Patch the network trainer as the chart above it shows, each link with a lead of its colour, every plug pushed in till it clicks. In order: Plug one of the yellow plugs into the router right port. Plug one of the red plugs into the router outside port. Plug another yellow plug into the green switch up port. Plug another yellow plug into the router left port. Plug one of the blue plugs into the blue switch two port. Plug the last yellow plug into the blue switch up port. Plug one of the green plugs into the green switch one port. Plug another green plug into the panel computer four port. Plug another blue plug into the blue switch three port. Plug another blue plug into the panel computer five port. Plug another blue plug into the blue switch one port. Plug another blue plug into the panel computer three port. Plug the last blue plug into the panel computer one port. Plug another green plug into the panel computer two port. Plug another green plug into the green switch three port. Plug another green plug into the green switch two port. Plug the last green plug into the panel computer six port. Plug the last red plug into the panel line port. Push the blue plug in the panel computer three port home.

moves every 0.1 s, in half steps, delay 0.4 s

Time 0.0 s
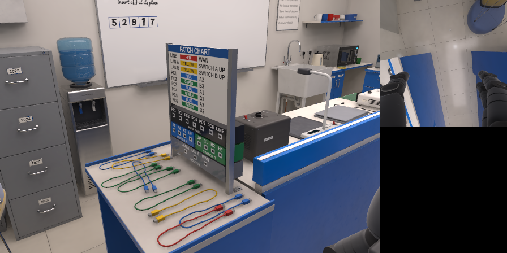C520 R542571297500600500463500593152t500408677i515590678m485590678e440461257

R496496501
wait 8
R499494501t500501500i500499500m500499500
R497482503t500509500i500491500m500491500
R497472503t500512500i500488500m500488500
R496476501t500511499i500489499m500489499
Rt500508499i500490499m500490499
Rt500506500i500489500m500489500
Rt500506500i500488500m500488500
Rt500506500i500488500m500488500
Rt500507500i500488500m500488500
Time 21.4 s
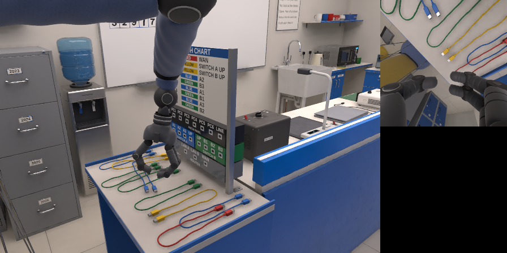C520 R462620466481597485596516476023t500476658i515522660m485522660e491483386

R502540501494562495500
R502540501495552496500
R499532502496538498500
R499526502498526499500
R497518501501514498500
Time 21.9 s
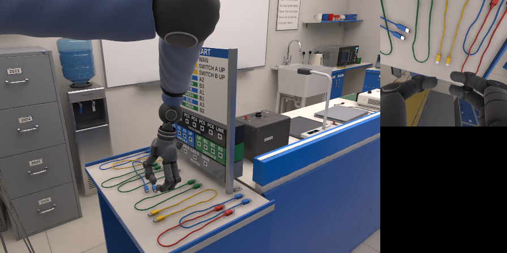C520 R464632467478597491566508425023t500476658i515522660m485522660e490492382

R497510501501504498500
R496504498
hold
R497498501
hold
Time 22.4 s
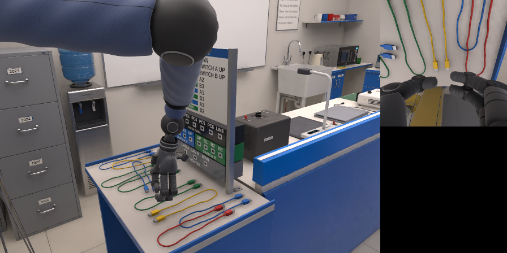C520 R464640467478597495543505410023t500476658i515522660m485522660e490500379

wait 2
R502506501
R506516501
R511530501500498500500
R513538502500496500500
R510542503500496500500e501520521
R506544501500496500500
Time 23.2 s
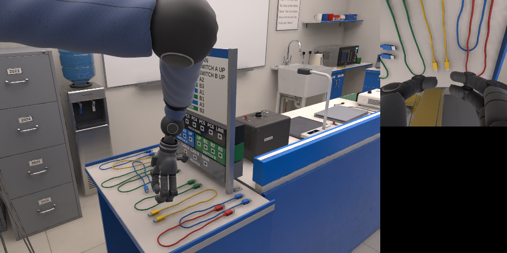C520 R465642467478597495543505410023t500476658i515522660m485522660e490501380

R504544502
R499544502501498498500
R498536499
R498528499
R497520501
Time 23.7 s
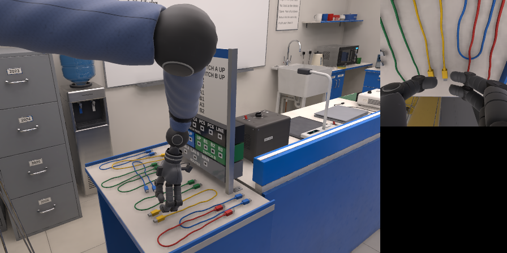C520 R468652467477597494546505411023t500476658i515522660m485522660e490506384

R497514501
R497506501
hold
hold
hold
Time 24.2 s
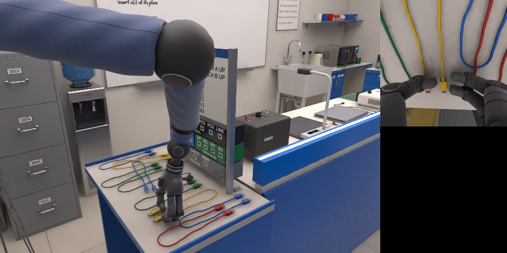C520 R468662468477597494547505412023t500476658i515522660m485522660e489511387

hold
hold
hold
R498498499
hold
R496500500
R497500501
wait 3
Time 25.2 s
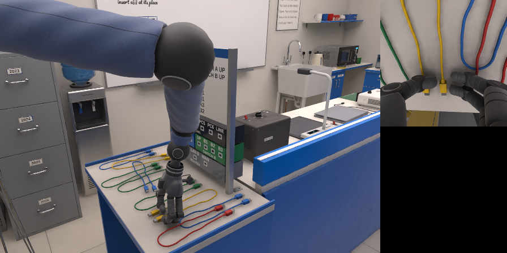C520 R468663467478597494547505412023t500476658i515522660m485522660e489512387

R494498499500496500500i500501500
R490498497500492500500
R489498495500488500500
R489498495500488500500i500501501
R488498497500488500500
R490498497500490500500
R493498496
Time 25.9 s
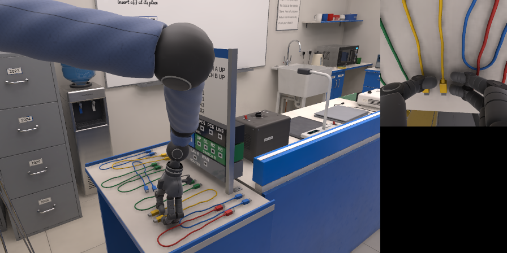C520 R468664467478597493549505413024t500476658i515522660m485522660e489512388

R496498498
hold
hold
Ri500501501
Rt500505500i500496501m500495500
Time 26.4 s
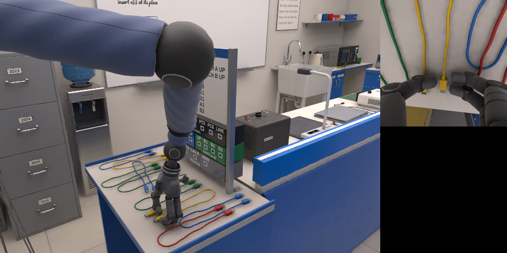C520 R466664466479597492557505418024t500476658i515522660m485522660e489512389

R498498499i500495500
Ri500495500m500495500
Rt500503500i500495500m500495500
Rt500503500i500495500m500495500
Rt500498500i500495500m500499500
Ri500495500
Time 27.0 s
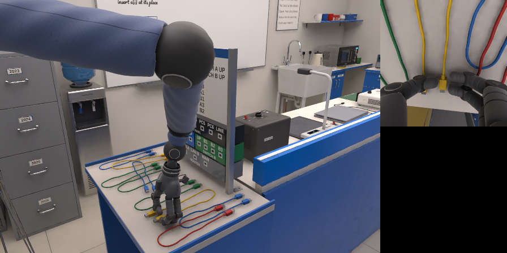C520 R466664466479597491557505418017t500479658i515519660m485519660e489512389

Ri500495500m500501499
R497500501i500495500
Rt500503499i500499499m500498499
R497500501t500508497i500497498m500494498
Rt500512494i500494496m500491496
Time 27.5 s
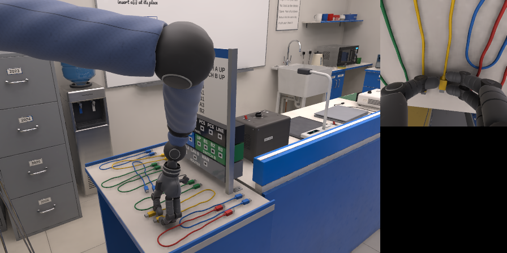C520 R466664466478597491557505418011t500480659i515512660m485515660e489512389

Rt500513494i500492496m500490496
hold
Ri500491496
Rm500490495
Rm500489495
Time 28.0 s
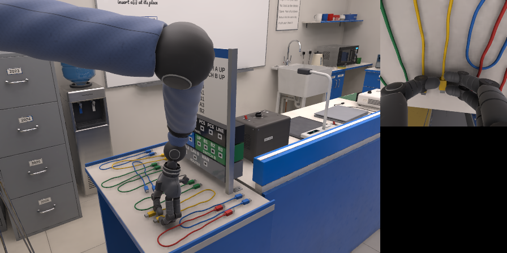C520 R466664466479597491557505418008t500482658i515510659m485515659e489512389

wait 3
R496490500t500516491i500487493m500485493
R491482500t500518490i500486492m500484492
R485470499t500519489i500485491m500484491
R477456502t500516491i500486493m500486493
R471442506499508497500t500514492i500488493m500487493
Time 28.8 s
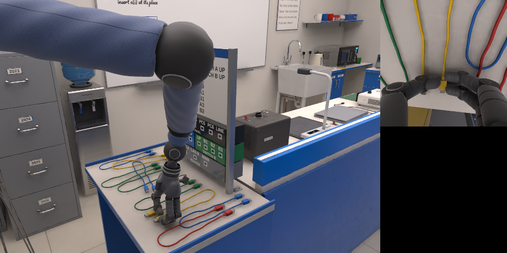C520 R466664466479597491557505418007t500483658i515510660m485514660e489512389

R464436509497520496500
R461438516496536494500t500515491i500487492m500486493
R457444524495550491500t500517490i500485491m500485492
R461450530494556490500t500519488i500484490m500483490e503488504
R463458535495558491500i500483490
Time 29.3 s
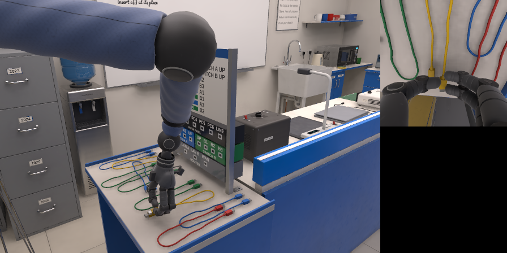C520 R461653467480598492553504415006t500483659i515510661m485514661e490508386

R468464538495558491500m500482490
R470470539497560492500t500520488
R476476544499560493500
R481480544499560493500e502504523
R486484547501560494500
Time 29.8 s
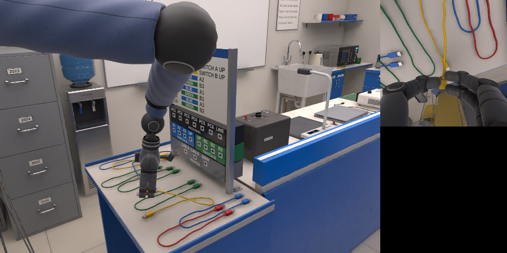C520 R452640474485599497509498400006t500483659i515510661m485514661e490504385

R491488547501560494500
R495492547501562494500
R500492547503562495500
R502494546504560495500e499512520
R508496544504560495500e500510518
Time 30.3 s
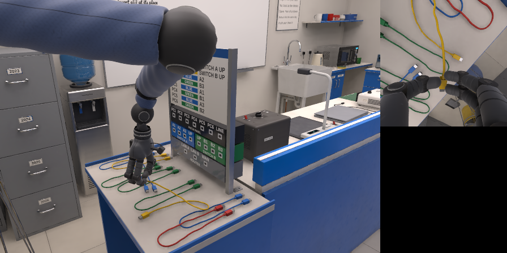C520 R447635486491600502454498411006t500483659i515510661m485514661e490506391

R509498545506560496500e498514517
R512500544506560496500e497520514
R513502542507560499500e496522513
R515504543509562500500e496520513
R519502543509560500500
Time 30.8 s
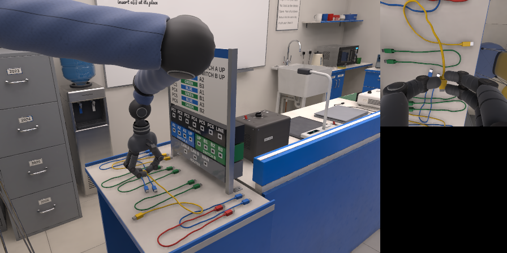C520 R449634498498600508414502450006t500483659i515510662m485514661e490509399

R520502541509560500500
R523506540511560501500
R525506541511558501500
R528506543513558502500
R530506544513558502500e495522511
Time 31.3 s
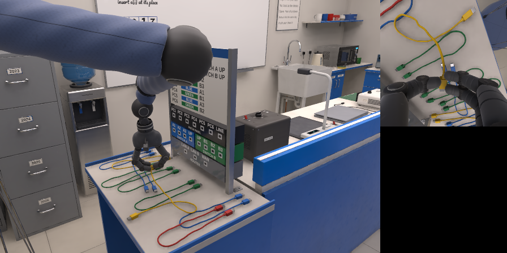C520 R454636510504599514400504504006t500483659i515510662m485514661e490514404

R536510544513558502500e496518513
R540510546514558503500
R545512549513554504500
R551516550513546504500
R554516549508528502500
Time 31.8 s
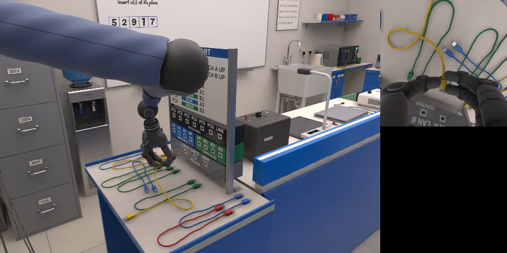C520 R462638521511598519417499556006t500483659i515510662m485514661e488520408

R551516542503510499500
R541510535
R529508523e499500515
R518504513
R507500508t500517489i500484490m500484491
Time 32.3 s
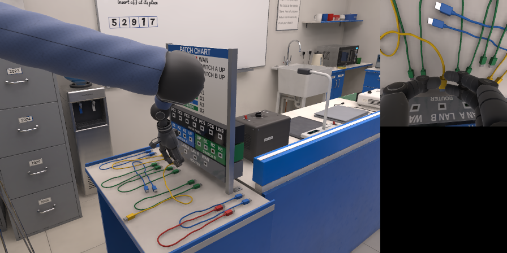C520 R476643534516596522445490583006t500483659i515510662m485514661e486527413

R501498503t500515491i500486492m500486493
hold
hold
hold
hold
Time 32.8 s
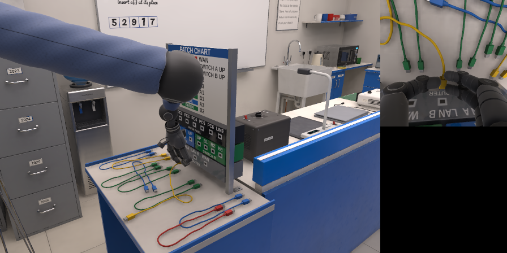C520 R483645539516596523445490583006t500483659i515510662m485514661e486527418

hold
hold
hold
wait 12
R502494505
R507492508502500501500
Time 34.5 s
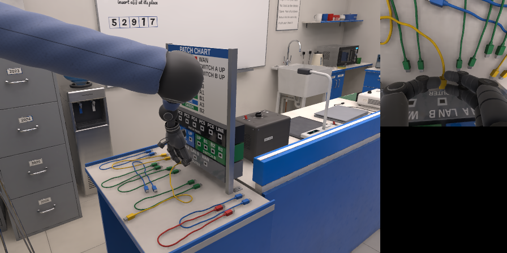C520 R483645539516596523445490583006t500483660i515510662m485514662e486527418

R512490512
R514490513502500501500
R513490515504500502500
R514492511
R513494511
R509496509500500500500
R506500505
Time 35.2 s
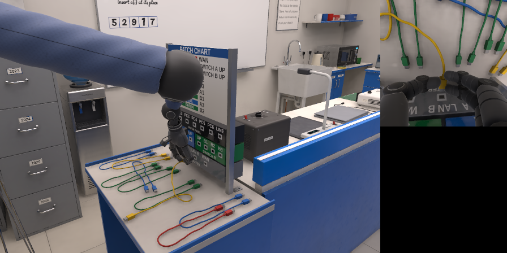C520 R486644542516596524445489583006t500483660i515510662m485514662e486527419

R505500504
R504502506
R504502506
R503498504
R503494504
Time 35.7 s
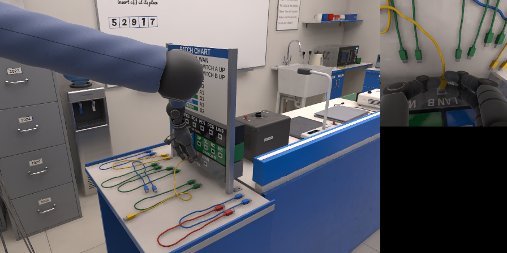C520 R489644544515596525445487582006t500483660i515510662m485514662e486527420

Rt500517489i500485490m500484491
Rt500519488i500483490m500483490
Rt500521486i500482488m500482489
hold
R501496503
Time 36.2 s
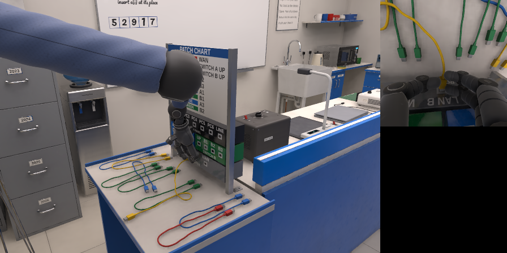C520 R491644545515596525445487582006t500483660i515510662m485514662e485527421

R505496504
R508496506
R511496510
R513496511
R514496511
R518496513
hold
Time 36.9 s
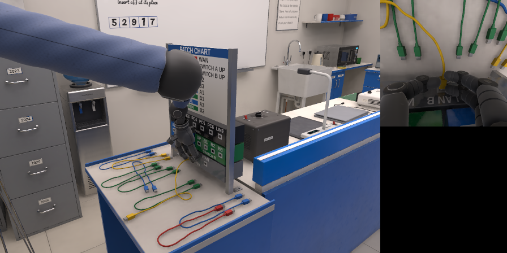C520 R492644546514596525445487582006t500483660i515510662m485514662e485527421

hold
hold
R514496511
R516496512
hold
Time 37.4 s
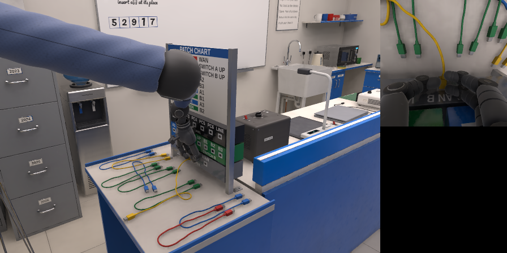C520 R493644546514596525444487582006t500483660i515510662m485514661e485527422

hold
R509496509e501492507
R503496504
R497496501
R494496499
R497496501
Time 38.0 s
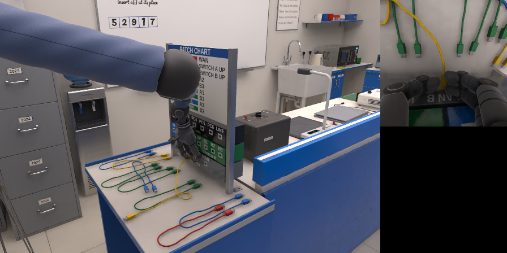C520 R493644546514596525444487582006t500483660i515510662m485514661e485527423

R501496503
hold
hold
R497496501500500500500
hold
